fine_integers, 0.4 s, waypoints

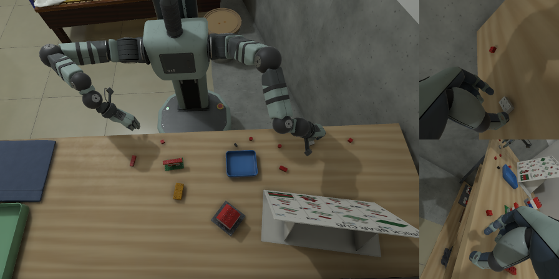R 377 -202 62, 2 5 -100, 36 93 5, 21, tips 13 16 104, 13 63 106, 5 37 62, -9 34 55. L 467 552 39, -1 6 -100, 34 -94 -6, 22, tips 12 -15 104, 13 -63 105, 6 -36 62, -8 -34 55. Base. Camera 911 158 1037, -42 -3 -91, 2 100 -4
37700,-20232,6213,5791,30803,759,2082,1256,1617,10427,1292,6261,10582,547,3656,6186,-863,3388,5499,46716,55238,3950,-30342,-5385,6,2155,1241,-1539,10430,1305,-6274,10502,553,-3633,6189,-812,-3390,5501,0,0,0

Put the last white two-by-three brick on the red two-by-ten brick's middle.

37706,-20222,6203,5790,30803,756,2090,1282,1578,10445,1292,6317,10580,547,3659,6200,-862,3387,5509,46414,55668,1253,-30304,-5591,25,2123,1248,-1525,10430,1306,-6342,10502,555,-3634,6200,-810,-3389,5512,17,-11,0
